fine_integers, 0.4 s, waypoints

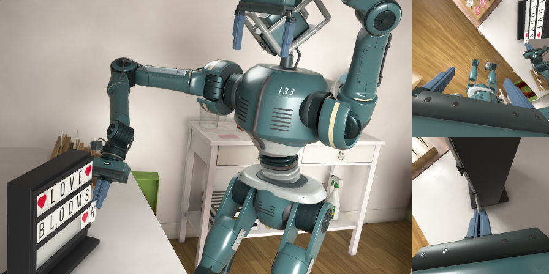R 525 -237 92, 58 26 -78, 41 -91 0, 2. L 398 121 556, 0 0 -100, 0 -100 0, 110. Base. Camera 1288 647 637, -78 -56 -28, -61 79 11
52540,-23725,9176,-27732,-5958,-9862,207,39773,12052,55642,31412,12,27,11000,0,0,0

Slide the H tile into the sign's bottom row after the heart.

54370,-22869,9780,-28649,-6097,-7889,4,39874,12069,55608,31410,10,10,11000,-3,-5,2
